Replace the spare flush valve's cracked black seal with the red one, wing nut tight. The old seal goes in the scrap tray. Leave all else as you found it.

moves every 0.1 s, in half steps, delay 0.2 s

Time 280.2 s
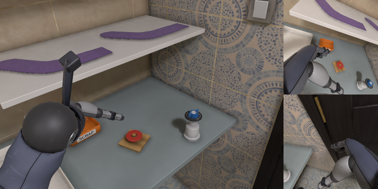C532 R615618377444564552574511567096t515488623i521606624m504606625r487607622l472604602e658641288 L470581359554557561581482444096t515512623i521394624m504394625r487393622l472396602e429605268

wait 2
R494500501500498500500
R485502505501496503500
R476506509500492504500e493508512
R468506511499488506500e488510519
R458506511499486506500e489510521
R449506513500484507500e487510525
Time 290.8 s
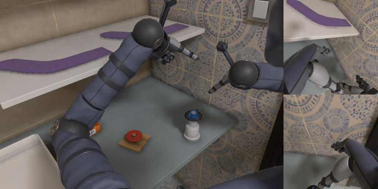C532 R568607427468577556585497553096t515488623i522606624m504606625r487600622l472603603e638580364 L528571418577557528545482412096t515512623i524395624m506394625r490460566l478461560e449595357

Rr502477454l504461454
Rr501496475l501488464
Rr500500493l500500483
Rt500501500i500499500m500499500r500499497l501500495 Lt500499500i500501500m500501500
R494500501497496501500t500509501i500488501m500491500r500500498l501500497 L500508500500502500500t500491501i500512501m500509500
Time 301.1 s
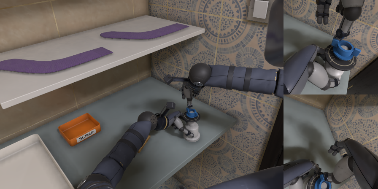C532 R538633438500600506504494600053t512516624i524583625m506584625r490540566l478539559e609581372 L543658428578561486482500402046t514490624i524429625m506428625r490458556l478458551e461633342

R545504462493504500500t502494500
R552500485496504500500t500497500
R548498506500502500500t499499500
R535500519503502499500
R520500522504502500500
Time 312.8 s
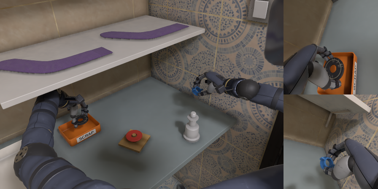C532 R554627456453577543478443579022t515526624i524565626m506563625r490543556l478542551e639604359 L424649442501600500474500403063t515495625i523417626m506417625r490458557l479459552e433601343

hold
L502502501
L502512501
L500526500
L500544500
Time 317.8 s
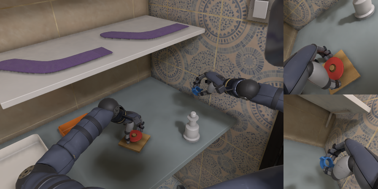C532 R554627456453577543478443579022t516527624i525564625m506563625r490543556l478542551e639604359 L483659425500600500445500417065t515495625i524413626m506416625r490460566l479461560e432614335

Li500504500
Lt500502500i500504500
Li500504500
Lt500502500i500504500
Li500504500
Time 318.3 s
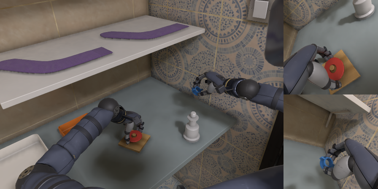C532 R554627456453577543478443579022t516527624i525564625m506563625r490543556l478542551e639604359 L483659425500600500445500417066t515498625i524418626m506415625r490460566l479461560e432614335

Lt500498500i500501500m500502500
Lt500493500i500502499m500504499r500500497l500499498
Ll501500497
Lt500494500i500504499m500503499r500500497
Lt501494500i499506500m500503500r500500497l501499498
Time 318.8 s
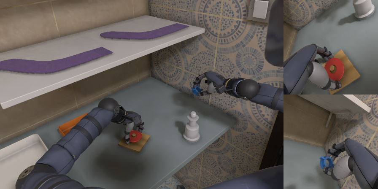C532 R554627456453577543478443579022t516527624i525564625m506563625r490543556l478542551e639604359 L483659425500600500445500417063t515496625i524419625m506418625r490459564l479461558e432614335

Lr500500497l501500498
Lt501493500m500503500l500500498
Lr500500497l500500498
L501496498
L500490500
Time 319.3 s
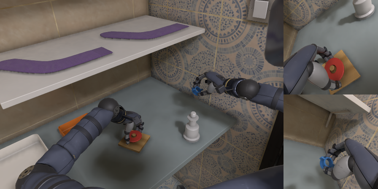C532 R554627456453577543478443579022t516527624i525564625m506563625r490543556l478542551e639604359 L483659424500600500445500417062t515497624i523420625m506419625r490460560l479460554e432614335

L500478500r500499498l500499498
Rt503531489i496481493m499487495 L503468499
L509458501501500498500
L520452503505502496500
L542450505510506492500
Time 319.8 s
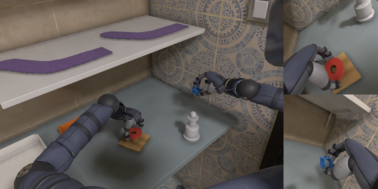C532 R554627456453577543478443579022t516527624i525564625m505563625r490543556l478542551e639604359 L484652425500600501445501417062t515497624i523420625m506419625r490459558l478459552e431611336

L565450505516510489500
L586450506518512486500
L599454507516514486500
L605456509512514491500
L606460507505512496500e552492549
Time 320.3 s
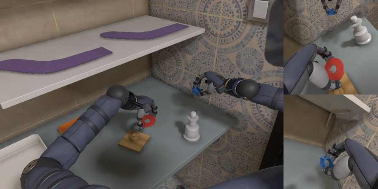C532 R554627456453577543478443579022t516526624i525564625m505563625r490543556l478542551e639604359 L507637427513598515437519425062t515497624i523420625m506419625r490459558l478459552e436612340

L610464505496512502500e566480560
L611468503489512510500e581472567
L605474501485510517500t499493501r500499500
L593480499484508518500
L567486499487506513500
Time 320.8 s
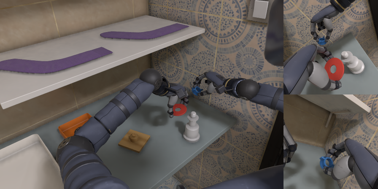C532 R554627456453577543478443579022t516526624i525564625m505563625r490543556l478542551e639604359 L536629428506600506428508431062t515497625i523420625m506419625r490458558l478459552e456606357

L539492498492504509500
L514496500
L503498499
hold
Lt501492500
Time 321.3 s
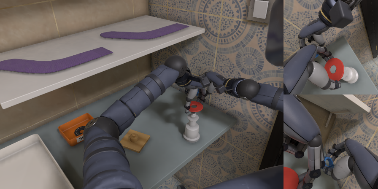C532 R554627456453577543478443579022t516526624i525564625m505563625r490543556l478542551e639604359 L544627428500600500426500433062t514497625i523420625m506419625r490458558l478459552e467602363

L500502500
L500510500
L500522500
L500532500
L500536500
Rt502531488 L500536500
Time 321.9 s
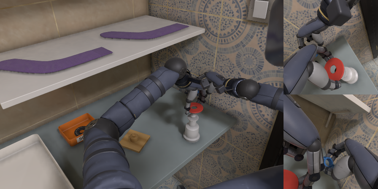C532 R554627456453577543478443579022t516526624i525564625m505563625r490543556l478542551e639604359 L544632428500600500426500433062t514497625i523420625m506419625r490458558l478459552e467604362

L500532500t501495500i500504500m500502500
L500522500t500498500i500501500m500501500
L500510500t500501500i500499500m500499500
L501504498t500502500i500498500m500498500
Lt500503500i500496500m500496500
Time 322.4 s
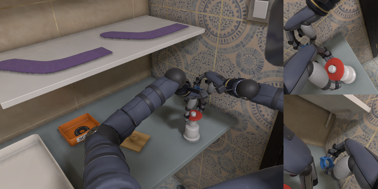C532 R554627456453577543478443579022t515527624i525564625m505563625r490543556l478542551e639604359 L544639428500600500426500433064t514498624i524419626m506419625r490458558l478459552e467607361

Lt500504500i500495500m500495500
L500500500t500506500i500487500m500488500r500502503l500501503
Lt500503500i500489500m500489500r500503504
Lt501499500r500501506
Lr500500504l500500502
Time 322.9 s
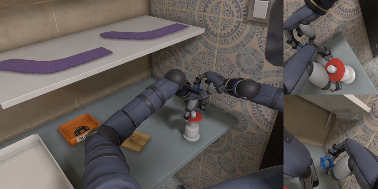C532 R554627456453577543478443579022t515527624i525564625m505563625r490543556l478542551e639604359 L544639428500600500426500433079t514504624i524409626m506410625r490459559l478460554e467608361

Lr500499503
Ri496480492 L498500499498498499500r500500502l500500502
L496502502493494493500r500500502
L492504505483490485500l500500502
R498500499498500499500 L487508506475482475500
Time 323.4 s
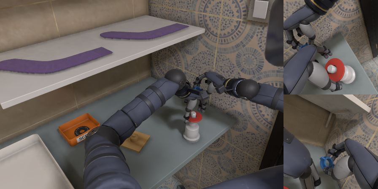C532 R554627456453577543478443579022t515527624i525564625m505563625r490543556l478542551e639604359 L544639428502600498428500431082t515501624i524405626m506405625r490460565l478460557e467608360

R496498495496502495500 L482510506470474465500l501501502
R489490491487506487500 L480514506469470459500
R482484484476508478500 L480520506468470457500t500496500i500503500m500505500
R476482474467510470500 L482528503470470453500t500495500i500504500
R473484464463512465500 L486536500473470453500t500495500i500504500m500505500e481552462
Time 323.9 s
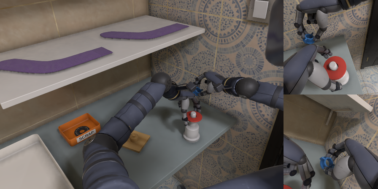C532 R553626454459583538477450584022t515527624i525564625m505563625r490543556l478542551e637597362 L541642429533592477444500417081t515501624i524405626m506405625r490460566l479461559e464616356

R471490449464508466500 L491542499479472454500t500499500i500499500m500501500
R473498437470506469500 L495544497482474456500t500493500i500503500m500504500r500500499
R476506429474504474500 L504546493485478463500t500497500r499500500
R477510427478502479500 L509542494490482470500t500496500m500505500
R481508439483502485500t505531489m501487494 L508532495494488480500t500496500i500504500m500505500r500500501
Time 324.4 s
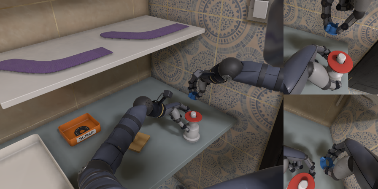C532 R546625437491599509475489596022t515527624i525564625m505563625r490543556l478542551e627583368 L540653428577559475469500405067t515493624i524410626m506412625r490460565l479461559e462631345

R486506458489502488500 L506522499496492488500i500504500m500505500
R493504477 L504510500499496494500t500496500i500504500m500505500
R498502492497500498500 L503504499t500496500i500504500m500505500
Lt500496500i500504500m500505500
Lt500496500i500504500m500505500
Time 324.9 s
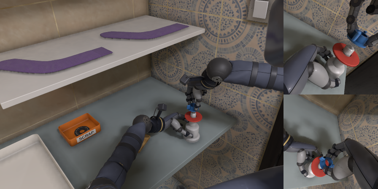C532 R543627427500600500476500597022t516526625i525564625m507563625r490543556l478542551e623580370 L542658428584549479476500403056t515489624i524416626m506420625r490460566l479461559e465636341

Lt500501500i500505500m500501500
Li500505500m500499500
Li500505500
Li500505500
Lt500496500i500502500m500502500
